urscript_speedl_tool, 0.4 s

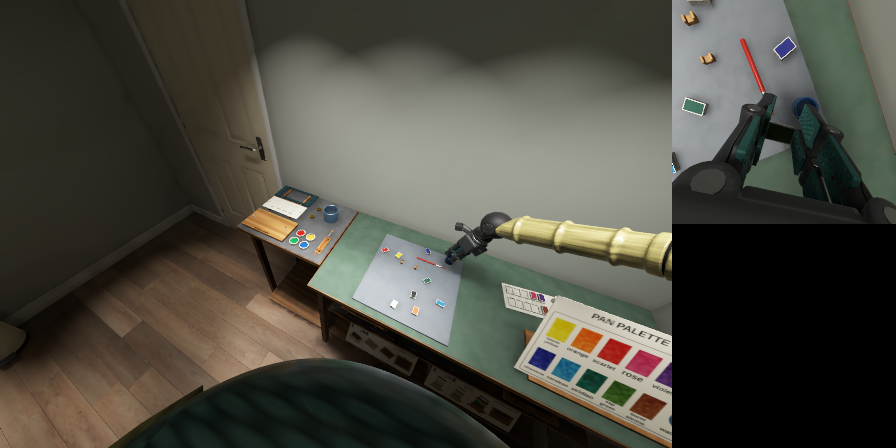R 485 720 574, -12 96 26, 92 1 40, 29. Camera 825, 0 69 72, 100 0 0

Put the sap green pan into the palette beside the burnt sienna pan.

speedl(in_tool([-0.198, 0.119, -0.060, 0.17, 0.00, -0.65]), a=5)
rq_move(202)
